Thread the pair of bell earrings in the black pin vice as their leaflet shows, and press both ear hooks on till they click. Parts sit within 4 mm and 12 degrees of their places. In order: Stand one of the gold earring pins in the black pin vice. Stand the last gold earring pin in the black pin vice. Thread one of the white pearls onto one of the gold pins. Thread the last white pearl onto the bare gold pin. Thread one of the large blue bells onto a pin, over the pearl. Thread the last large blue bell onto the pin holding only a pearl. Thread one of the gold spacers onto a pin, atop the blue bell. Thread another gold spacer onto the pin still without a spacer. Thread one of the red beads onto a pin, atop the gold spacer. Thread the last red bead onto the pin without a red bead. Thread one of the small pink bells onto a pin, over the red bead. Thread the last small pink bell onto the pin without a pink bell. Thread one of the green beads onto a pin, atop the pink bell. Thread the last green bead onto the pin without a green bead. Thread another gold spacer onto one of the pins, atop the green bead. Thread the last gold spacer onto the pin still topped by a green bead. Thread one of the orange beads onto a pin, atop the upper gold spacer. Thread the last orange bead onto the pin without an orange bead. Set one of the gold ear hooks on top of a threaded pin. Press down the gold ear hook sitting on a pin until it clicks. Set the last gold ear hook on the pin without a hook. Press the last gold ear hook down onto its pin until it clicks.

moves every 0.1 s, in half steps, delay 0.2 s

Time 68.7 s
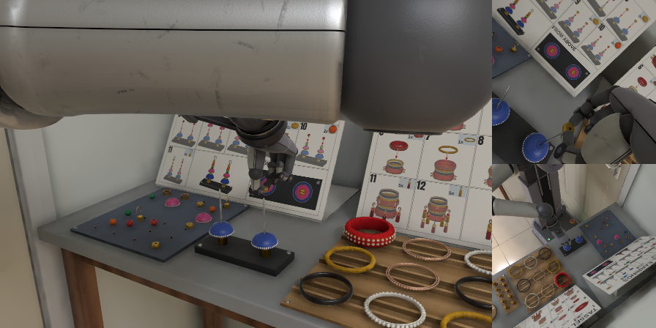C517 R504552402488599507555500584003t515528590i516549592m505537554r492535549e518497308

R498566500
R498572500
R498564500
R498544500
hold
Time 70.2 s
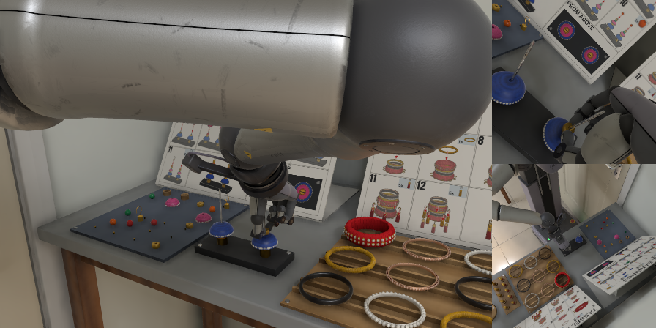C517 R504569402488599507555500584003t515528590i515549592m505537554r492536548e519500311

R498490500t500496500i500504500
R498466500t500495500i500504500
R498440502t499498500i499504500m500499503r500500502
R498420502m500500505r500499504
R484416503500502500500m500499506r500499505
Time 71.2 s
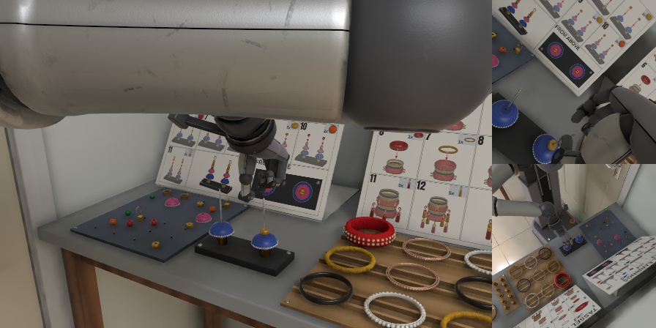C517 R501554403488599508557500582010t514523590i515556592m505536561r492534554e519497312

R368528534500532498500
R374546532500530498500e468552663
R384564529500528500500e453562648
R401582524502522500500e445572619
R425590518502518500500e450568584
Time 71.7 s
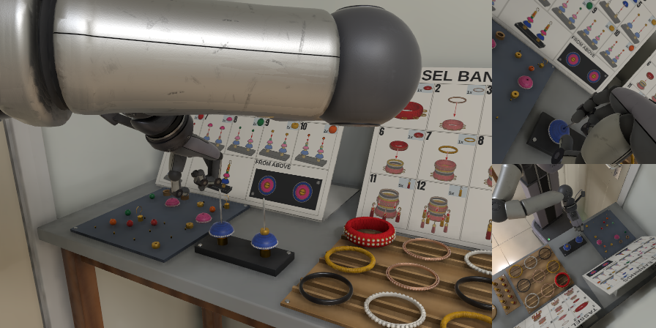C517 R475555410491599509573500568010t514523590i515556592m505536562r492534555e518503340

R451582512
R472564506
R488538501500502500500
hold
R498506500
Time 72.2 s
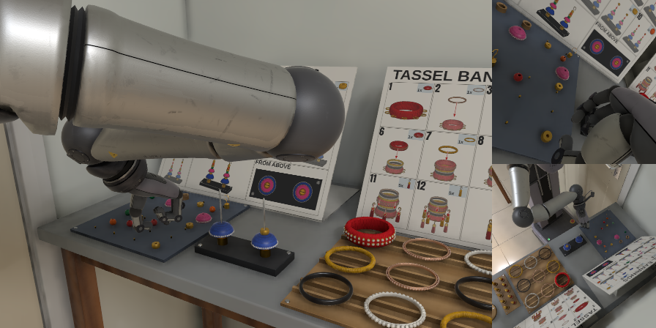C517 R461571413492599511581500559010t514523590i515556592m505536562r492534555e510515357

hold
hold
hold
R494512502
R492526507
R490534507
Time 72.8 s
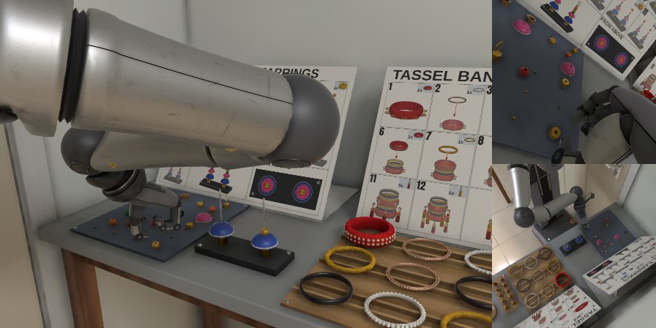C517 R460573413492599511581500559010t514523590i515556592m505536562r492534555e509516357

R494534504
R496522502
R498512500
hold
hold
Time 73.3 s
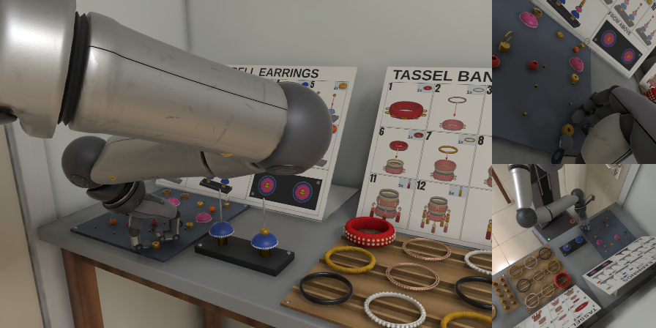C517 R459578414492599511581500559010t514523590i515556592m505536562r492534555e507519358

hold
R498500500t500505500i500495500
hold
Ri500495500
Ri500495500
Rt500497500i500497500
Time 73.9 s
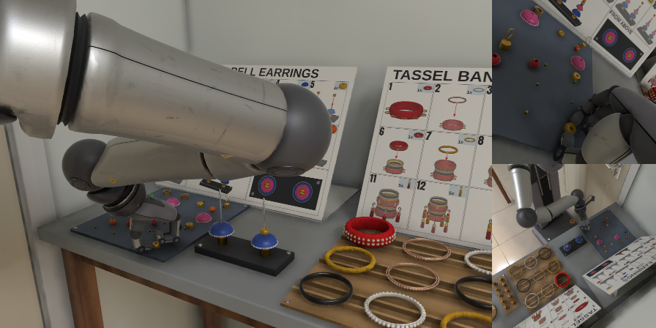C517 R459579414492599511581500559004t514527590i515552592m505536562r492534555e507519358

Rt500499499i500498499
Rt501502498i501498498m500500497r500500498
hold
Rt501503499i501496498m500500497r500500497
R498494500i500496499m500500497
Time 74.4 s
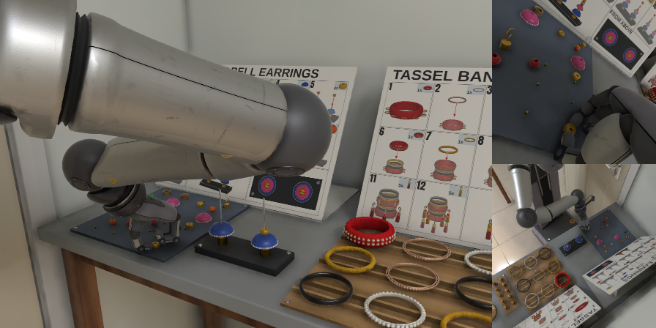C517 R459579414492599511581500559003t515527589i516549591m506536561r492534554e507519358

R504474500500498500500r500500498
R512450499500494500500t500503500m500500497r500500498e519476483
R534424497500486500500t500504499r500500498e535458459
R558408498500478500500i501496499m500500498r500500498
R578400496500470500500m500501498r500501498
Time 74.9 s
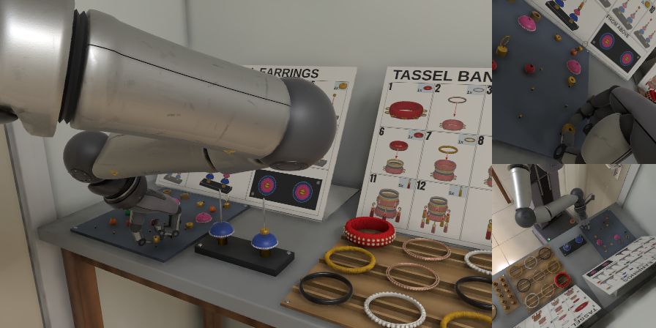C517 R461575414492599511580500560003t515527590i515548591m506537556r492534551e508517357

R590400495500466500500i501496498
R596408495500464500500
R596418497500464500500
R582442498502468500500
R562466499502476500500
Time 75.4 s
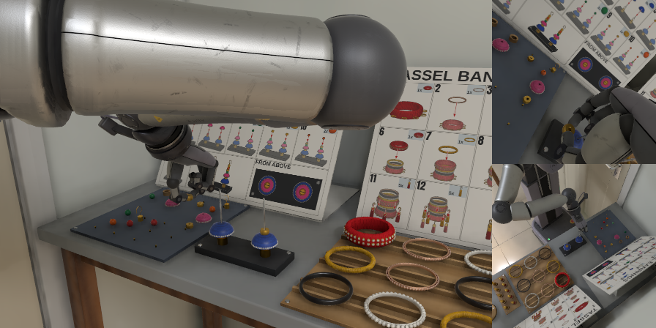C517 R477557414490599508566501575003t515527590i516548592m506537554r492535549e518504341

R538484499502484500500
R518494501500492500500
R506498500
hold
hold
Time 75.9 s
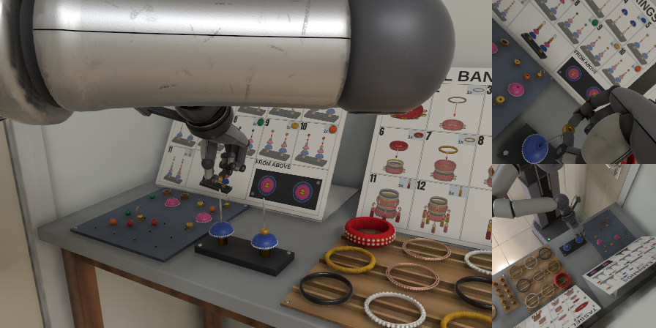C517 R487551413488599508555500584003t515527590i516548592m506537554r492535549e520498327

hold
R498510500
R498522500
R498530500
R498536500
R498550500e498522504
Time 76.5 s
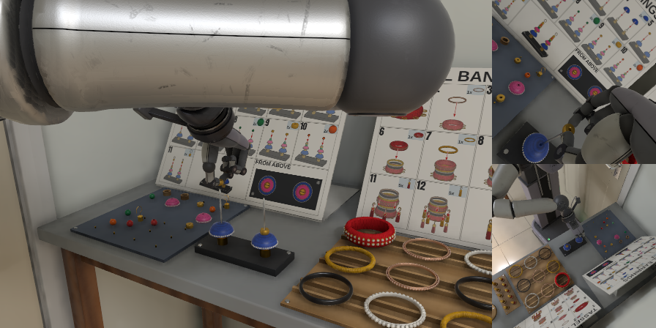C517 R487553413488599507555500584003t515527590i516548592m506537554r492535549e520499327

R498566500e496532506
R498570500e497530508
R498564498
R498544498
hold
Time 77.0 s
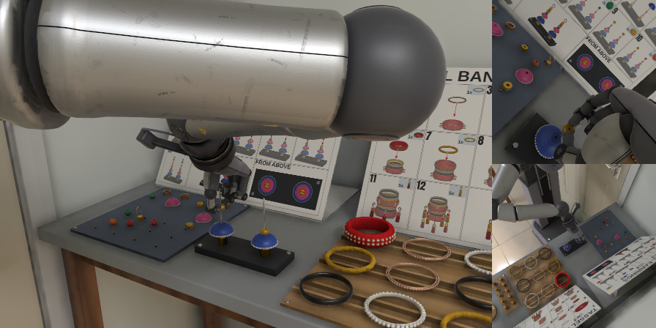C517 R487564413488599507555500584003t515527590i516548592m506537554r492535549e520503328

hold
hold
hold
hold
Rt500502499i500498499
Rt500501500i500499500
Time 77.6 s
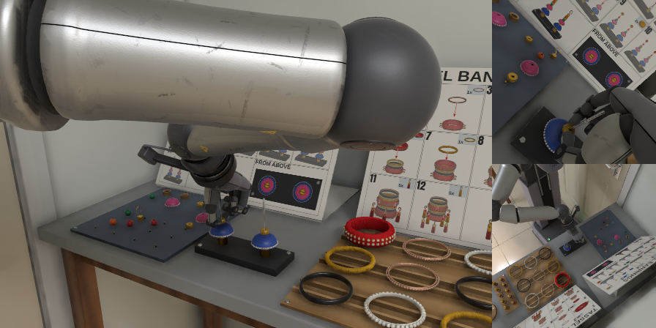C517 R487568413488599507555500584003t515527590i516548592m506537554r492535549e520505329

Rt500498500i500502500
R498494502t500497500i500503500
R498476500t500496500i500504499
R498452502t500496500i499506500m500500502r500500502
R496434502t500499500m500499505r500499504
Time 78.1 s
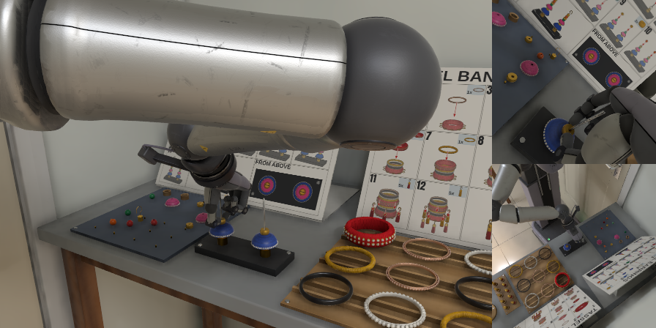C517 R487568413488599507555500584007t515525590i516550592m506537554r492535549e520505329

R490428507i499503500m500499506r500499505
R469448520m500500505
R447474536m500500503r500500503e493504563
R424506554m500500502e485520593
R411530563e474530612
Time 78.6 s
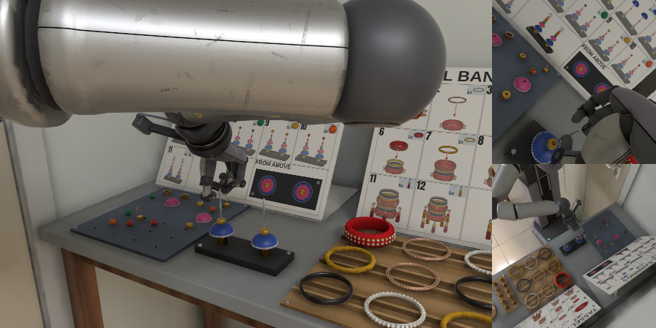C517 R486558414488599508555500584010t514523590i514556592m506537560r492534554e520501329

R403546568e463540619
R401554568e455542616
R405558565e446546608
R412558561e443544595
R428552550
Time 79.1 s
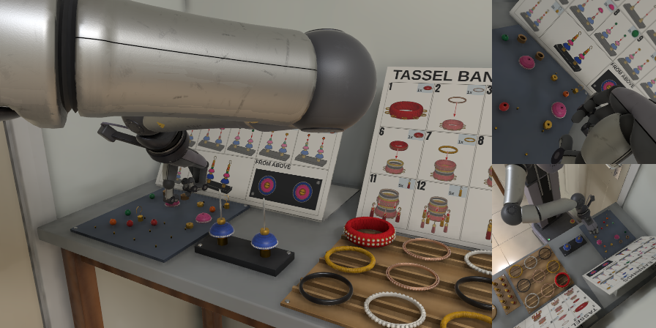C517 R470563426488599507555501584010t514523590i514556592m506536562r492534555e515506350

R447542536
R467526521
hold
R492504503
hold
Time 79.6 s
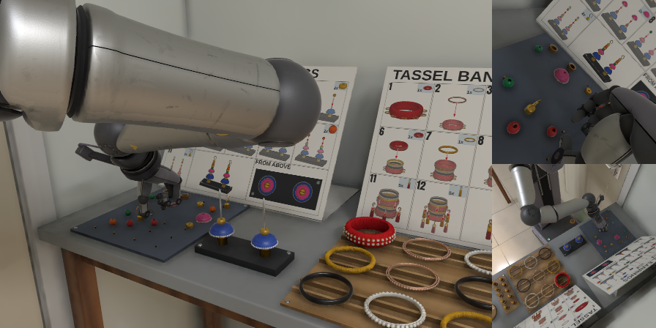C517 R456573435488599507555500584010t514523590i514556592m506536562r492534555e506513364

hold
R494512502
R490526503t500503499i500497499m500500499r500500499
R490534505t500500501i500499500m500500501r500500501
R492532503r500500501
R494522500
